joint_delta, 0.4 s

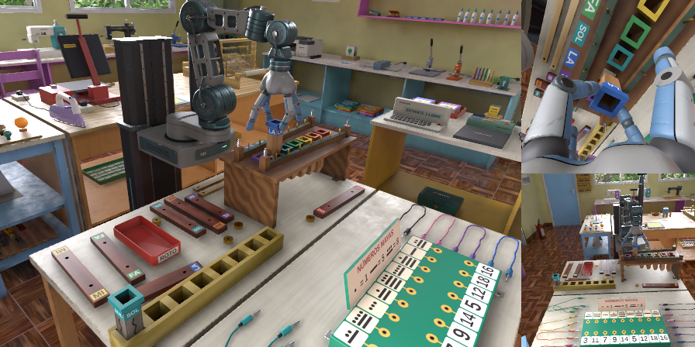R joints 1 -11 -20 121 0 78 26, 456 38 296, 0 0 -100, 96 -28 0, 44, tips 0 -30 157, 99 0 156, 0 33 157, -98 0 155. Torso joints 569. Base. Camera 1100 -846 642, -56 71 -44, 77 63 5

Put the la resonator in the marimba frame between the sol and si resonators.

R506510509580475407518485t500509497i499500500m500484494r501500500 B500500500
